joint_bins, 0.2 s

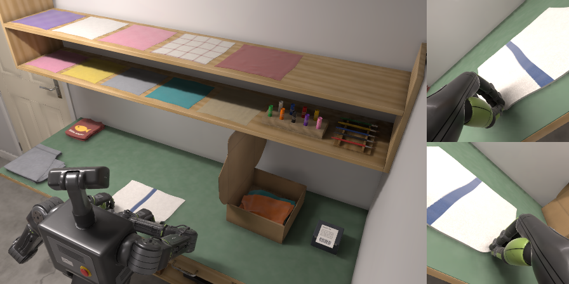R joints 53 3 -93 103 4 -103 96, 400 84 21, 20 -2 -98, 98 -5 21, 0, tips 13 46 124, 21 51 126, 4 51 126, -12 47 122, -28 49 109. L joints -18 34 8 126 28 -57 11, 401 311 17, 21 -3 -98, -97 8 -22, 0, tips 15 -49 121, 21 -56 125, 4 -57 125, -13 -53 121, -28 -54 109. Torso joints 438. Base. Camera -534 -763 1384, 73 37 -58, 46 -89 0

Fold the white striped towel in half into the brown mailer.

129 128 129 129 129 127 127 0 127 123 130 129 131 129 128 130 128 128 129 128 128 129 128 129 129 128 129 129 126 129 0 127 132 130 128 126 129 128 126 129 128 127 128 128 126 128 128 128 128 128
